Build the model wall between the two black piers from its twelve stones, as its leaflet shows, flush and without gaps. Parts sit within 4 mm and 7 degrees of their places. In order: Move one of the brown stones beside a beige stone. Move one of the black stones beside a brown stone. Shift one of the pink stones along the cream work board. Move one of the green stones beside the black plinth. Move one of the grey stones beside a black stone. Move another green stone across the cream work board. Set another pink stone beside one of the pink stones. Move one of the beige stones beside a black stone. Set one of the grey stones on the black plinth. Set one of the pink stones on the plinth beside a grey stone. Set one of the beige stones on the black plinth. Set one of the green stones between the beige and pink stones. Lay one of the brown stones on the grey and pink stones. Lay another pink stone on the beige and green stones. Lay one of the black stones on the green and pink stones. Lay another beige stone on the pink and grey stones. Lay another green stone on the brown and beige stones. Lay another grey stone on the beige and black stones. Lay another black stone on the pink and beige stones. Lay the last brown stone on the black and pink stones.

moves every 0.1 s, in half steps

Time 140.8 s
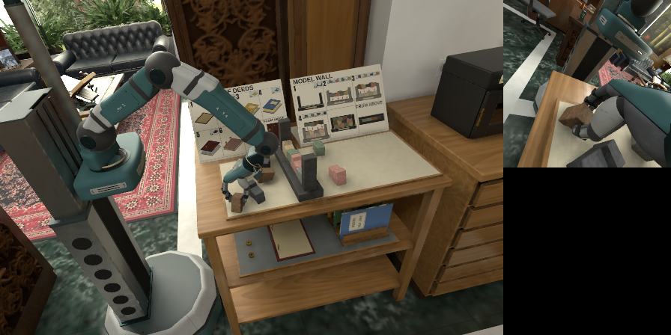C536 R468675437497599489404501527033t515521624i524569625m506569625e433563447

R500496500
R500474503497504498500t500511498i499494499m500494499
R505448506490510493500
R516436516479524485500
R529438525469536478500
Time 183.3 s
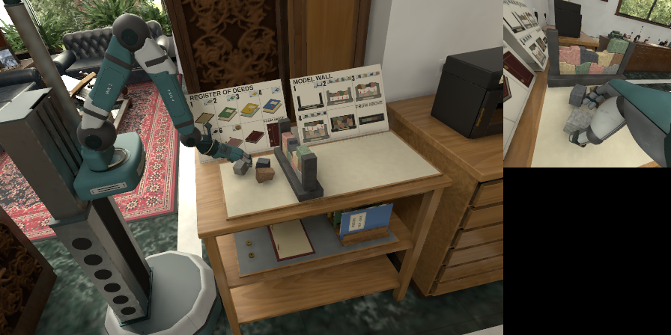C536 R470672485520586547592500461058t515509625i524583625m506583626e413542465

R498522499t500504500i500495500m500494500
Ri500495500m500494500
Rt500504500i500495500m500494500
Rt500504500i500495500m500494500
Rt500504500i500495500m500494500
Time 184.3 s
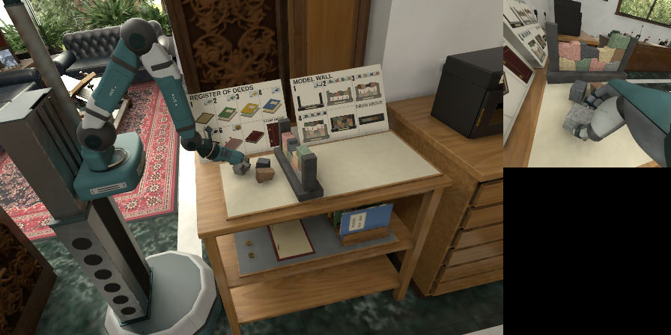C536 R470675485520586547592500461033t515520625i524568626m506568626e416545466

Rt500505499i500499499m500496498
Rt501509498i499497499m500493499
R500502500t501513497i499495498m500492498
hold
R500500500499498502500
R502500501487488505500
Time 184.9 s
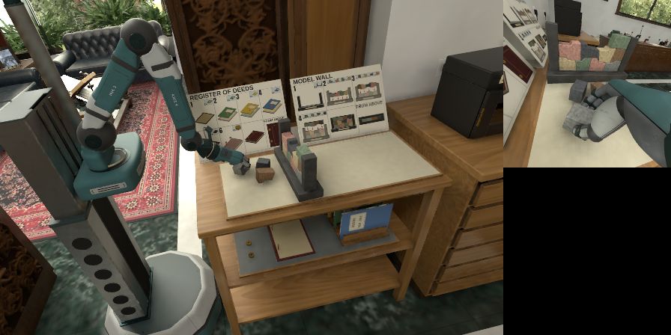C536 R470675485520586547592500461031t515521624i524567625m507567625e416545466

R504500505476476510500
R504500505470468511500
R504500505470466508500
R503502507469464505500
R503500507470464504500
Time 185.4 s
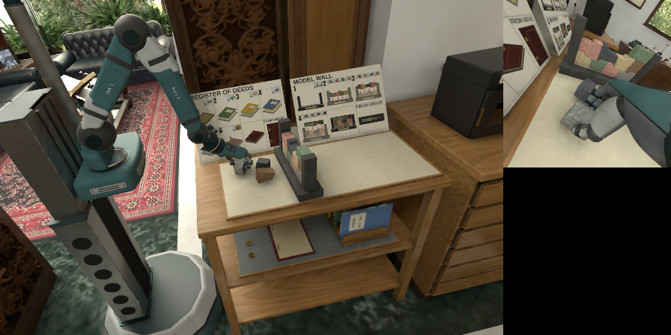C536 R470675485505596529599500483031t516521624i524567625m507567625e413542466

R503500507472464502500
R503502507473464500500t498511498
R500502507474462499500
R498502506473462496500
R498502506475462494500
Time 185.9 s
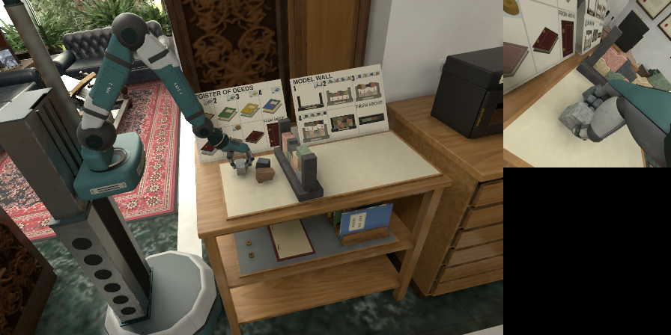C536 R470675486499600503598500520031t516521624i524568625m507567625e411541467

R498502506476462493500
R498504506475462490500
R498500503478464489500
R503476500486478492500
R513450495496494495500
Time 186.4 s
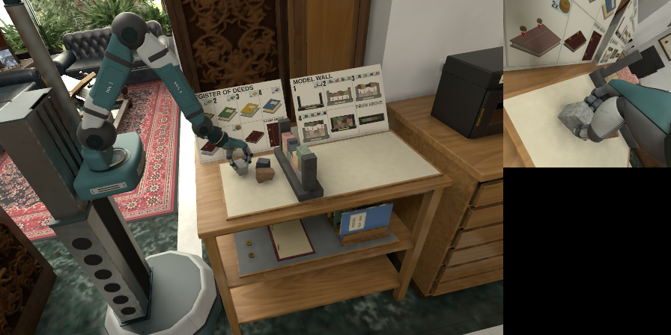C536 R471674486509598484588500548031t515521624i524568625m507567626e410540468

R537426482505508486500
R556418469510514475500
R567424464515516459500
R569432461515518447500
R575434457514518456500
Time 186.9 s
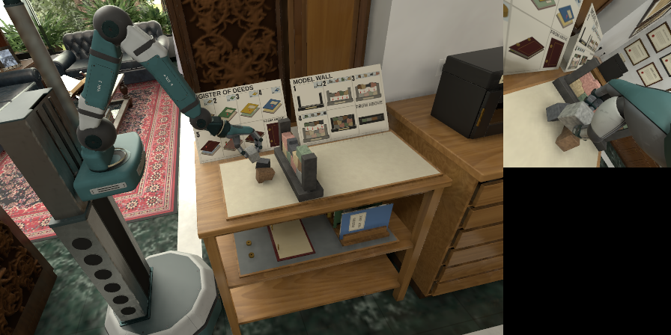C536 R485655480534594491588472537031t515521624i524567625m507567626e403535463

R585434457511518478500
R594436461505516513500
R599440467500514544500
R605448477499512556500
R609460484500510549500
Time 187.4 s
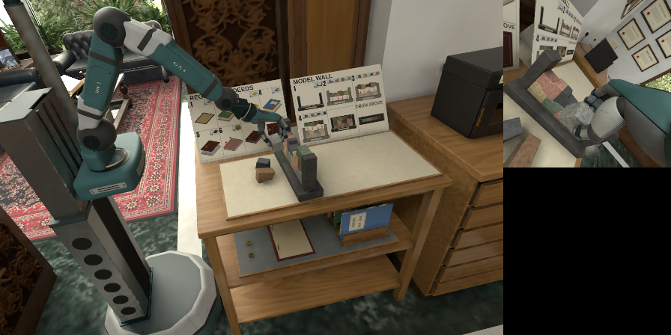C536 R509640471517598491596485523031t515520624i524567625m507567626e406537459

R601484496500506532500
R585502504500502514500
R550510506
R518508503
R500502500t501512498m499493497
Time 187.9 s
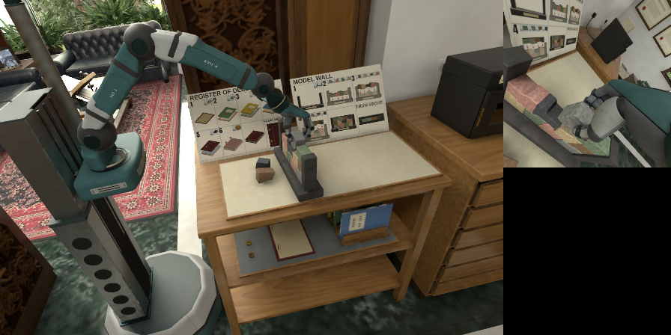C536 R526641472501600490598501521031t514520624i524567625m507567626e420547460

hold
hold
R502508501498498499500
R500518503496496499500
R500522500497496500500
